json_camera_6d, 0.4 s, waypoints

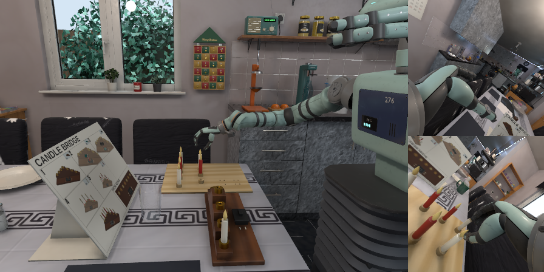R -14 44 1140, -41 86 29, -90 -43 2, 29, tips 13 18 105, 20 60 105, 6 60 105. L 166 -120 304, -87 1 49, 48 -18 86, 81, tips 13 10 103, 18 -89 104, 3 -89 105. Base. Camera 464, 2 -97 -26
{"right": {"position": [-0.014, 0.044, 1.140], "rotation": [-0.145, 0.253, -0.957, -0.901, -0.434, 0.022], "gripper": 0.029, "thumb": [0.013, 0.018, 0.105], "index": [0.020, 0.060, 0.105], "middle": [0.006, 0.060, 0.105]}, "left": {"position": [0.166, -0.120, 0.304], "rotation": [-0.097, -0.984, -0.152, 0.476, -0.180, 0.861], "gripper": 0.081, "thumb": [0.013, 0.010, 0.103], "index": [0.018, -0.089, 0.104], "middle": [0.003, -0.089, 0.105]}, "base": [0.000, 0.000, 0.000]}

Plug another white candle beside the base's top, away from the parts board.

{"right": {"position": [-0.015, 0.110, 1.158], "rotation": [-0.145, 0.253, -0.957, -0.901, -0.434, 0.022], "gripper": 0.029, "thumb": [0.013, 0.018, 0.105], "index": [0.020, 0.060, 0.105], "middle": [0.006, 0.060, 0.105]}, "left": {"position": [0.166, -0.120, 0.304], "rotation": [-0.097, -0.983, -0.153, 0.476, -0.181, 0.861], "gripper": 0.081, "thumb": [0.013, 0.010, 0.103], "index": [0.018, -0.089, 0.104], "middle": [0.003, -0.089, 0.105]}, "base": [0.000, 0.000, 0.000]}
